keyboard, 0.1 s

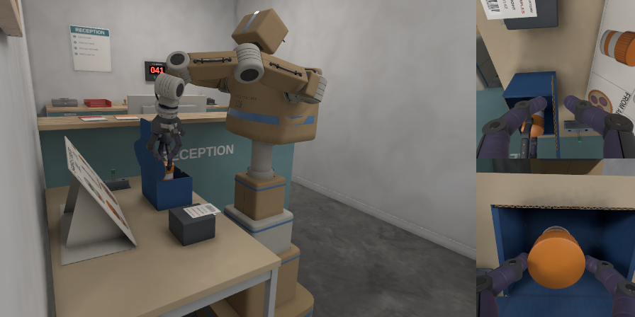R -280 351 1149, 1 100 1, 54 0 -84, 59, tips 0 -37 146, 0 38 147. L -232 258 933, -15 96 25, -84 0 -54, 20, tips 0 18 145, 0 -18 145. Base. Camera 494, 1 26 96, 100 -4 0

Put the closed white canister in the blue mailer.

R> d1 f10 x15 L> x3 thumb 0 0 -1 index 0 3 -1
